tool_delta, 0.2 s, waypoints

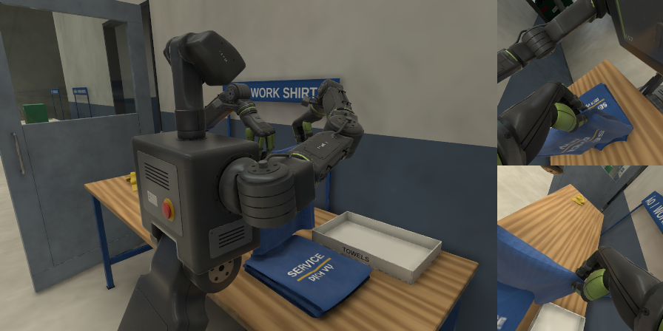R 188 228 1084, 0 100 0, -64 0 77, 3, tips 15 29 124, 21 48 125, 4 47 125, -12 47 122, -28 49 109. L 24 227 919, 0 100 -1, -68 1 73, 3, tips 14 -33 125, 22 -51 126, 2 -50 125, -13 -48 122, -27 -49 109. Base. Camera 619, -1 26 96, 100 3 0

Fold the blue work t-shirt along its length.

R500500499499500500497t504536484i498480490m501489494r500500500l500501500 L502500499500500500497t506458479i497523488m503510494r500502499l499499500 B502500500
